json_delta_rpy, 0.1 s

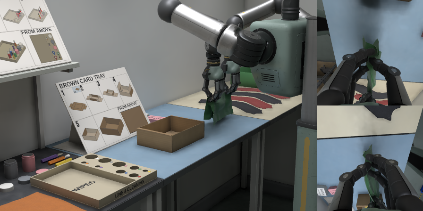R 446 -128 131, 0 0 -100, -98 -22 0, 0, tips 0 -7 144, 23 -1 144, 0 10 147, -23 -1 144. L 404 37 130, -1 1 -100, 98 21 0, 0, tips 0 6 144, 23 2 144, 0 -12 148, -23 0 144. Base. Camera -1010 1658 646, 71 -65 -25, -68 -74 -1

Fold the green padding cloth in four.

{"right": {"position": {"x": 0.4, "y": 0.6, "z": -0.5}}}
